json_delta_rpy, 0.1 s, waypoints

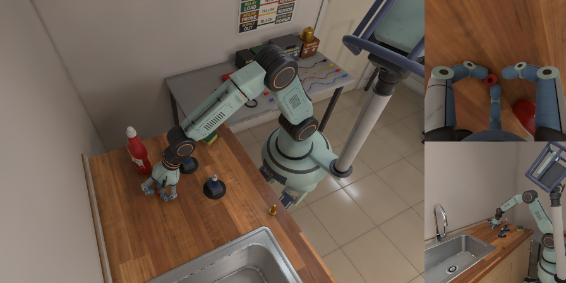R 563 -118 6, 45 -10 -89, 25 -94 23, 27, tips 0 -22 132, 18 11 132, -19 11 132. Base. Camera 693 372 834, -40 -51 -76, -79 62 0

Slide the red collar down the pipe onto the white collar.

{"arm": {"position": {"x": 1.3, "y": -0.5, "z": -0.9}, "rotation": {"roll": -0.1, "pitch": -0.2, "yaw": 0.5}, "grip": 0.20, "thumb": {"thumb_x": 0.0, "thumb_y": -0.5, "thumb_z": -0.8}, "index": {"index_x": -0.5, "index_y": -0.4, "index_z": -2.0}, "middle": {"middle_x": 0.5, "middle_y": -0.5, "middle_z": -1.6}}, "base": {"forward": -0.4, "left": -0.4, "turn_left": 0.0}}
